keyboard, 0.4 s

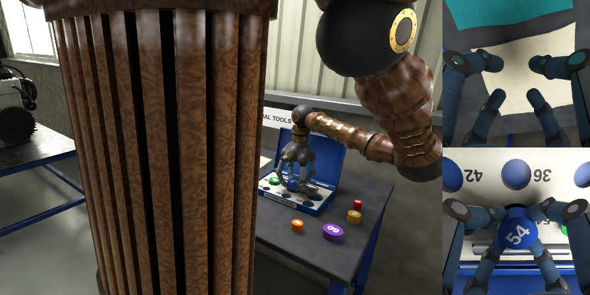R 304 529 988, 0 100 0, -10 0 100, 47, tips 0 -32 179, 34 0 178, 0 34 178, -32 1 178. L 47 422 1224, 0 100 0, -99 0 13, 53, tips 0 36 179, 36 0 179, 0 -36 179, -36 0 179. Base. Camera 579, 0 36 93, 100 -1 0

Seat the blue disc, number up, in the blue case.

R> d1 f5 s1 x15 L> x1
